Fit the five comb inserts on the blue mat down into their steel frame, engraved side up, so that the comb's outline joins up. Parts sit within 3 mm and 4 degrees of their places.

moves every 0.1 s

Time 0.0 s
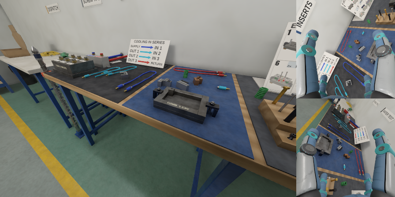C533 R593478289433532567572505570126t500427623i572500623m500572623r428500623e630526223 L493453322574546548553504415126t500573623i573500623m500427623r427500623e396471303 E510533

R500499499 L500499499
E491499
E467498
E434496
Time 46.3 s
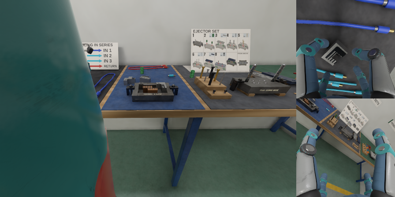C532 R607478203504532595600505494126t500427623i572500623m500572623r428500623e583527132 L419544371500600500580500440075t500526623i551500623m500438624r467500623e381495309 E558532

Lm500494499
Lm500494499
Lm500494499
Lm500495499
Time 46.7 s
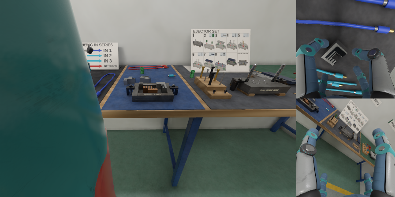C532 R607478203504532595600505494126t500427623i572500623m500572623r428500623e583527132 L419544371500600500580500440083t500526623i551500623m500430623r467500623e381495309 E558532

Lm500495499
hold
hold
hold
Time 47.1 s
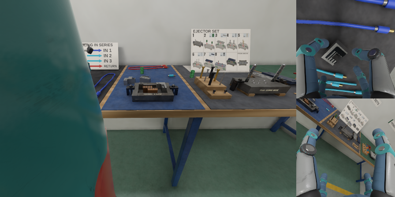C532 R607478203504532595600505494126t500427623i572500623m500572623r428500623e583527132 L419544371500600500580500440088t500526623i551500623m500425622r467500623e381495309 E558532

L500504501t500497500i496500500m500506501r502500500
L500510502t500496500i495500500m500507501r504500500
L500514503t500496500i495500500m500507500
L500514502t500496500i495500500m500505500r504500500
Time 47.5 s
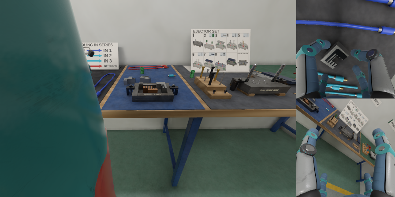C532 R607478203504532595600505494126t500427623i572500623m500572623r428500623e583527132 L419548371500600500580500440077t500523623i547500623m500432623r470500623e382497309 E558532

L500513501t500496500i495500500m500505500r504500500
L500510501t500496500i495500500m500506500r504500500
L500506500t500496500i495500500m500505500r504500500
L500503500t500496500i495500500m500505500r504500500
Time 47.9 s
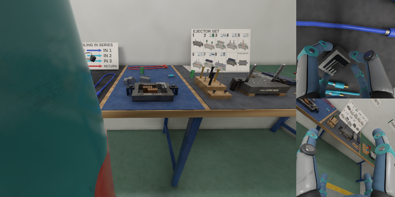C532 R607478203504532595600505494126t500427623i572500623m500572623r428500623e583527132 L419553372500600500580500440066t500518623i541500623m500439623r474500623e383498309 E558532

L500501500t500496500i495500500m500501500r504500500
Lt500496500i495500500r504500500
Lt500496500i495500500r504500500
Lt500495500i495500500r504500500
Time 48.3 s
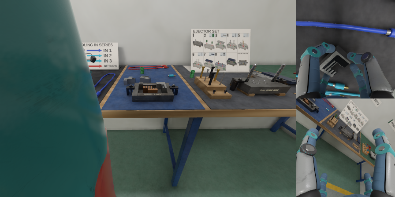C532 R607478203504532595600505494126t500427623i572500623m500572623r428500623e583527132 L419553372500600500580500440061t500513623i536500623m500439623r479500623e383499309 E558532

Lt500495500i495500500r504500500
Lt500495500i501500500r504500500
Lt500501500i501500500r504500500
Lt500501500r504500501
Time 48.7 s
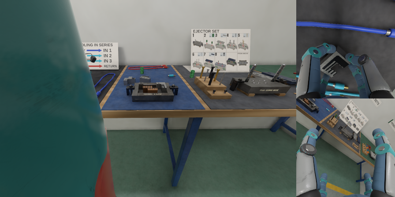C532 R607478203504532595600505494126t500427623i572500623m500572623r428500623e583527132 L419553372500600500580500440058t500509624i535500623m500438623r483500623e383499309 E558532

Lr502500500
Lt500493497i491500498m500511502r507500496
Lt500489494i485500496m500517502r512500493
Lt500491495i487500496m500515501r510500494
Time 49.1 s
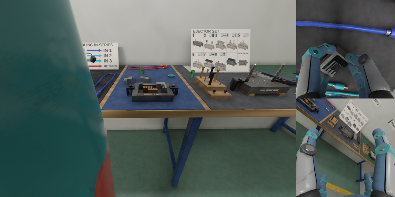C532 R607478203504532595600505494126t500427623i572500623m500572623r428500623e583527132 L419553372500600500580500440055t500509623i534500623m500440623r485500623e383499309 E558532

Lt500489494i485500496m500518501r513500493
Lt500489494i484500495m500520501r514500492
hold
hold
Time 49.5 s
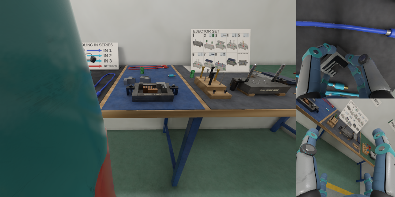C532 R607478203504532595600505494126t500427623i572500623m500572623r428500623e583527132 L419553372500600500580500440055t500508623i533500623m500440623r485500622e383499309 E558532

L500491500r514500493
L502482500500499500500
L511470501501492500500t500488494i483500495m500521501
L522461502502484500500t500487492i480500494m499524500r517500491
